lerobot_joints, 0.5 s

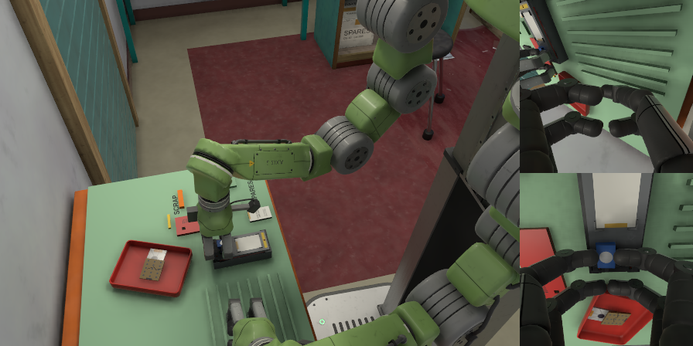R joints -18 -16 50 81 124 142 51, 450 -77 864, 8 1 -100, -4 100 1, 13, tips 19 -14 128, 18 15 128, -18 8 128, -18 -8 128. L joints 18 -26 47 93 96 -140 -43, 429 141 911, 20 -61 -77, 16 79 -59, 0, tips 0 0 147, 18 -11 108, -18 -11 109, -18 11 109. Torso joints 717. Base. Camera 434 463 1664, -11 -67 -73, -98 18 -2
{"right_j1.pos": -18.4, "right_j2.pos": -16.1, "right_j3.pos": 49.5, "right_j4.pos": 80.9, "right_j5.pos": 124.0, "right_j6.pos": 141.7, "right_j7.pos": 50.6, "right_grip.pos": 10, "right_thumb_x.pos": 18.5, "right_thumb_y.pos": -14.2, "right_thumb_z.pos": 128.1, "right_index_x.pos": 18.4, "right_index_y.pos": 14.7, "right_index_z.pos": 128.0, "right_middle_x.pos": -18.4, "right_middle_y.pos": 8.2, "right_middle_z.pos": 127.7, "right_ring_x.pos": -18.4, "right_ring_y.pos": -7.8, "right_ring_z.pos": 127.9, "left_j1.pos": 17.7, "left_j2.pos": -25.7, "left_j3.pos": 47.5, "left_j4.pos": 93.0, "left_j5.pos": 96.3, "left_j6.pos": -139.7, "left_j7.pos": -42.9, "left_grip.pos": 0, "left_thumb_x.pos": 0.0, "left_thumb_y.pos": 0.1, "left_thumb_z.pos": 147.0, "left_index_x.pos": 18.4, "left_index_y.pos": -11.2, "left_index_z.pos": 108.0, "left_middle_x.pos": -18.4, "left_middle_y.pos": -11.3, "left_middle_z.pos": 108.6, "left_ring_x.pos": -18.4, "left_ring_y.pos": 11.2, "left_ring_z.pos": 108.5, "t1.pos": 716.6, "forward.pos": 0.0, "left.pos": 0.0, "turn_left.pos": 0.0}

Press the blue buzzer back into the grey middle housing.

{"right_j1.pos": -18.7, "right_j2.pos": -17.3, "right_j3.pos": 51.7, "right_j4.pos": 81.1, "right_j5.pos": 122.0, "right_j6.pos": 143.9, "right_j7.pos": 49.1, "right_grip.pos": 0, "right_thumb_x.pos": 18.6, "right_thumb_y.pos": -10.5, "right_thumb_z.pos": 128.4, "right_index_x.pos": 18.4, "right_index_y.pos": 8.4, "right_index_z.pos": 127.9, "right_middle_x.pos": -18.4, "right_middle_y.pos": 8.1, "right_middle_z.pos": 127.7, "right_ring_x.pos": -18.4, "right_ring_y.pos": -7.9, "right_ring_z.pos": 127.6, "left_j1.pos": 17.7, "left_j2.pos": -25.8, "left_j3.pos": 47.7, "left_j4.pos": 93.1, "left_j5.pos": 96.5, "left_j6.pos": -139.9, "left_j7.pos": -42.7, "left_grip.pos": 0, "left_thumb_x.pos": 0.6, "left_thumb_y.pos": 0.5, "left_thumb_z.pos": 146.6, "left_index_x.pos": 18.4, "left_index_y.pos": -11.1, "left_index_z.pos": 107.9, "left_middle_x.pos": -18.4, "left_middle_y.pos": -11.4, "left_middle_z.pos": 108.5, "left_ring_x.pos": -18.4, "left_ring_y.pos": 11.3, "left_ring_z.pos": 108.5, "t1.pos": 716.2, "forward.pos": 0.2, "left.pos": -0.1, "turn_left.pos": 0.0}
